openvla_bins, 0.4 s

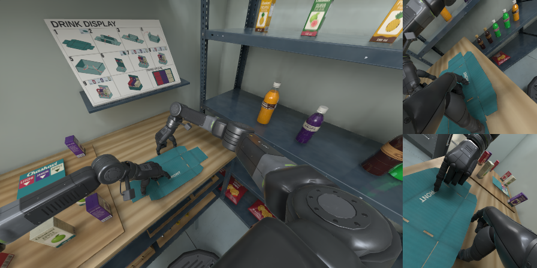R -180 84 704, -1 76 65, -79 39 -47, 51, tips 14 2 124, 14 92 125, 6 44 74, -9 41 66, -21 39 60. L -186 213 567, -1 75 66, -77 42 -48, 70, tips 15 12 122, 15 -102 124, 6 -43 75, -10 -40 66, -21 -39 60. Base. Head -34 40. Camera 548, 2 -75 -66

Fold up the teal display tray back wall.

136 121 110 129 128 129 136 128 128 128 129 128 128 128 128 128 128 128 128 128 128 128 128 128 128 128 128 128 147 129 128 127 128 128 128 128 128 128 128 128 128 128 128 128 128 128 128 128 128
